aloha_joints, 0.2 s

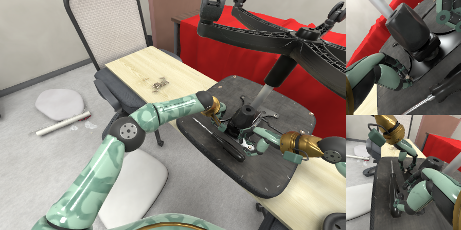R joints 140 95 51 126 104 55 -149, 346 -208 118, -10 51 -86, 98 18 -1, 5, tips 15 27 90, 15 52 92, 5 36 62. L joints 104 -16 68 48 -77 -43 23, 475 -154 85, 3 -4 -100, -72 69 -5, 13, tips 13 -30 105, 18 -57 106, 3 -55 105. Torso joints 417. Camera 131 -1 533, 63 3 -78, 4 -100 0
[1.821, -0.278, 1.194, 0.840, -1.337, -0.749, 0.397, 0.17, 0.013, -0.030, 0.105, 0.018, -0.057, 0.106, 0.003, -0.055, 0.105, 2.437, 1.654, 0.890, 2.202, 1.808, 0.963, -2.604, 0.06, 0.015, 0.027, 0.090, 0.015, 0.052, 0.092, 0.005, 0.036, 0.062, 0.417]

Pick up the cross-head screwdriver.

[1.848, -0.277, 1.205, 0.845, -1.321, -0.769, 0.396, 0.17, 0.013, -0.030, 0.105, 0.018, -0.056, 0.106, 0.003, -0.055, 0.105, 2.437, 1.654, 0.890, 2.202, 1.808, 0.963, -2.604, 0.06, 0.015, 0.027, 0.090, 0.015, 0.052, 0.091, 0.005, 0.036, 0.061, 0.417]
